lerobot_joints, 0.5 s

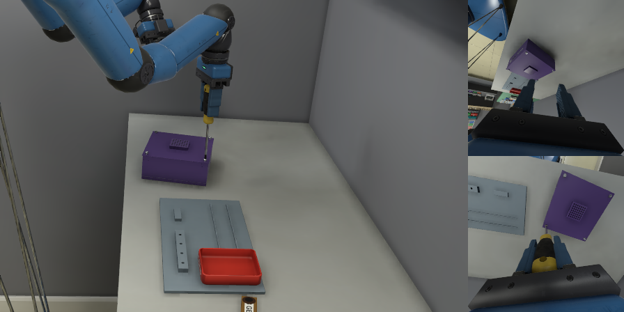R joints -27 34 73 0 -108 31, 569 34 215, 0 0 -100, 6 100 0, 32. L joints 27 32 74 39 -113 -101, 587 329 247, 11 -59 -80, 99 7 9, 44. Torso joints 842. Base. Camera -185 -1236 735, 51 76 -40, 85 -51 11
{"right_j1.pos": -27.0, "right_j2.pos": 34.3, "right_j3.pos": 73.5, "right_j4.pos": 0.1, "right_j5.pos": -107.7, "right_j6.pos": 30.5, "right_grip.pos": 34, "left_j1.pos": 26.8, "left_j2.pos": 32.4, "left_j3.pos": 74.4, "left_j4.pos": 38.6, "left_j5.pos": -112.8, "left_j6.pos": -101.0, "left_grip.pos": 47, "t1.pos": 841.9, "forward.pos": 0.0, "left.pos": 0.0, "turn_left.pos": 0.0}

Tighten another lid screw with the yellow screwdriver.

{"right_j1.pos": -27.2, "right_j2.pos": 34.7, "right_j3.pos": 72.3, "right_j4.pos": 0.3, "right_j5.pos": -106.9, "right_j6.pos": 98.1, "right_grip.pos": 0, "left_j1.pos": 26.8, "left_j2.pos": 32.5, "left_j3.pos": 74.2, "left_j4.pos": 38.5, "left_j5.pos": -112.8, "left_j6.pos": -101.0, "left_grip.pos": 47, "t1.pos": 841.7, "forward.pos": 0.0, "left.pos": 0.1, "turn_left.pos": 0.0}
